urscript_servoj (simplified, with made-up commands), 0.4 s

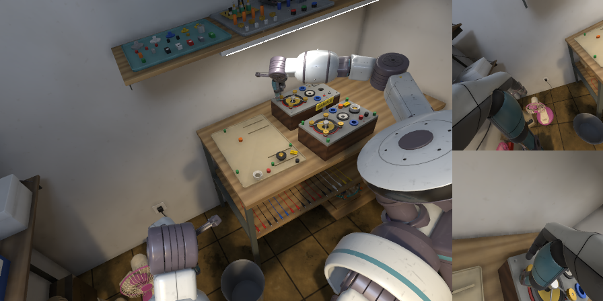R joints 143 51 -105 81 64 -91 93, 894 -467 140, 0 1 -100, 44 -90 -1, 18, tips 20 31 154, 23 83 155, 9 54 93. L joints 39 82 40 129 88 -99 33, 514 456 292, 0 0 -100, -100 0 0, 119, tips 21 14 152, 30 -130 154, 6 -130 154. Torso joints 269. Base. Camera 131 503 944, 59 -42 -69, -69 -71 -16
right: servoj([2.4966, 0.8838, -1.8314, 1.4190, 1.1152, -1.5920, 1.6181])
right: rq_move(217)
right: set_thumb([0.020, 0.031, 0.154])
right: set_index([0.023, 0.083, 0.155])
right: set_middle([0.009, 0.054, 0.093])
left: servoj([0.6872, 1.4237, 0.7032, 2.2483, 1.5370, -1.7252, 0.5847])
left: rq_move(0)
left: set_thumb([0.021, 0.014, 0.152])
left: set_index([0.030, -0.130, 0.154])
left: set_middle([0.006, -0.130, 0.154])
set_torso([0.269])
set_base([0.000, 0.000, 0.0000])

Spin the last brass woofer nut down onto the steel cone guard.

right: servoj([2.5100, 0.9497, -1.8322, 1.5348, 1.1005, -1.6244, 1.6606])
right: rq_move(223)
right: set_thumb([0.022, 0.033, 0.154])
right: set_index([0.022, 0.083, 0.154])
left: servoj([0.6853, 1.4205, 0.7018, 2.2474, 1.5350, -1.7244, 0.5830])
set_torso([0.271])
set_base([0.000, 0.000, -0.0011])
